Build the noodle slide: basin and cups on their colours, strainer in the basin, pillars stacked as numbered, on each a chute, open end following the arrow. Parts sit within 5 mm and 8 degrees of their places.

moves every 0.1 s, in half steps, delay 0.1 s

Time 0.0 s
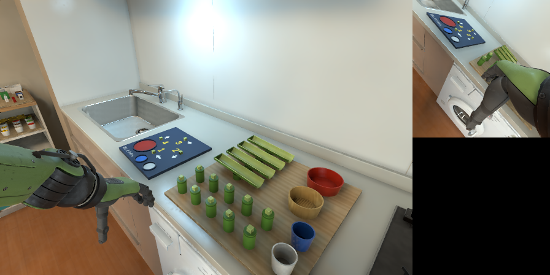C529 R451598339500600500547500588096t515488623i521606624m504606625r487607622e436499264

hold
Rt500499499i500502499
Rt500492497i500509496m500505498r500503499
Rt498485492i500516491m500513492r500510495
Rt499480487i500522485m500519487r500513491
Rt501483486i500515488m500518486r500520485
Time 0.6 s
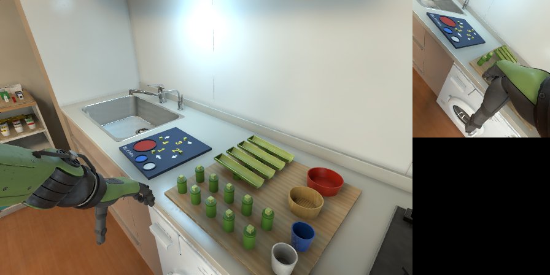C529 R451598339500600500547500588096t515481620i521611622m504611623r487610620e436499264

Rt500490491i500511489m500513490
Rt501496495r500510492
Rm500502498
Rt501500500i500499501m500499501r500499501
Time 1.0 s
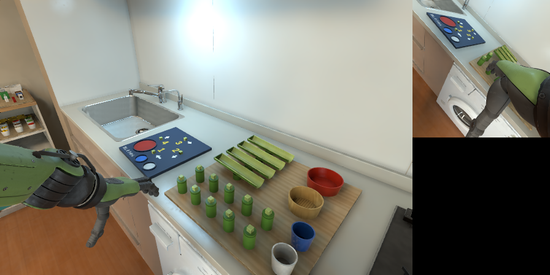C529 R451598339500600500547500588096t515464607i521629608m504630609r487629606e436499264

R506490507496508498500t500507507i500494505m500494505r500495504
R518472514492520494500t500510508
R524458521491530490500t500504504i500494505m500494505r500495504
R526454520492534488500t500502501i500494504m500495504r500495504
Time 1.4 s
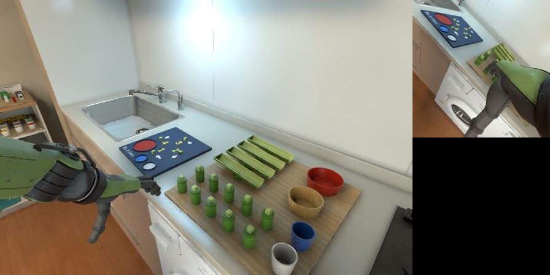C529 R452596340502600498553501585096t515469612i521625611m504626612r487626608e438498266

R525452517497534488500m500495503r500495504
R527450514499532487500t500501501i500497502m500497502
R529448514501532483500t500502501
R530446515503532482500t500503502
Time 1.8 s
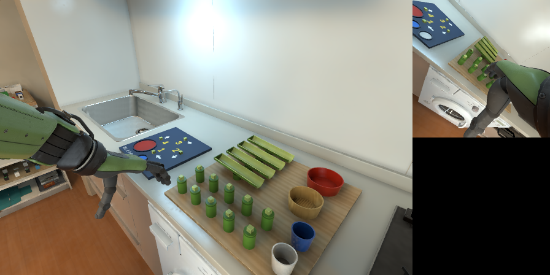C529 R458586344509599493571498570096t515472613i521619615m504620616r487621613e444493271

R531444513504532480500t500503502i500497502m500498501
R535440515505530478500t500501500i501500500m500500501
R536436518505528478500i500501500m500501500
R540432519505528478500m500501499
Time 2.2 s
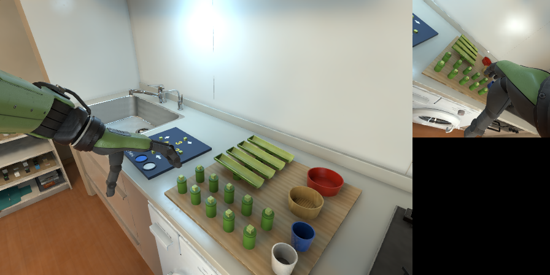C529 R465574347521597493584486552096t515475615i521618617m504619617r487620613e444495272

R543428521503530477500
R547424522500532480500
R550418526498532484500
R554414526497534488500t500499500
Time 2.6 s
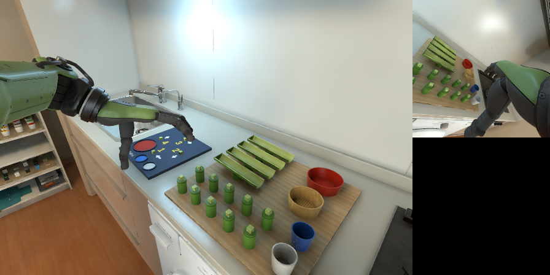C529 R474560351534594489590471533096t515475615i521620616m504620616r487620613e440508274

R557412524497532492500
R556412522497528497500
R551420518496522498500
R542432514497516501500
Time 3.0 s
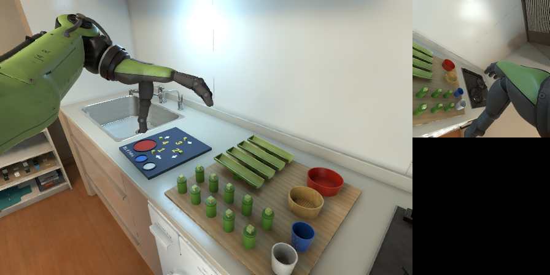C529 R485542356535591479594467512096t515474615i521620616m504620616r487620613e441522290

R527456507499510502500
R513478501
hold
hold
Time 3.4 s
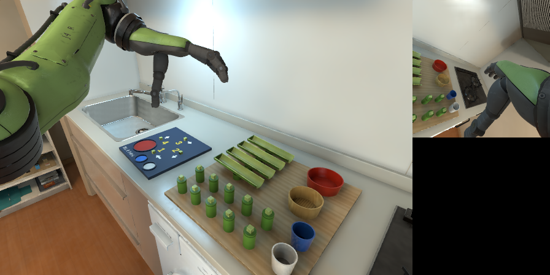C529 R491533358532592476595468505096t515474615i521620616m504620616r487620613e444523299

hold
B500500497
B500500488
B500500474
